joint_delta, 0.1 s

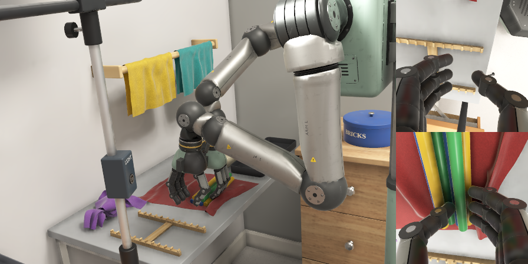R joints 76 0 -112 82 -64 -18 -13, 464 60 796, 13 2 -99, -99 -8 -13, 18, tips 0 -19 145, 23 17 147, 0 17 146, -23 17 147. L joints -11 3 -1 127 7 -108 -4, 406 248 868, 14 1 -99, -99 -1 -14, 26, tips 0 23 145, 23 -21 147, 0 -21 147, -23 -21 147. Torso joints 801. Base. Camera -245 1092 1393, 55 -78 -31, -83 -55 -9

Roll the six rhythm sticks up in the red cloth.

R504502504507494501505501t500500499i500500500m500500500r500500500 L500500500500500500500501t500500500i500500500m500499500r500500500 B500500500
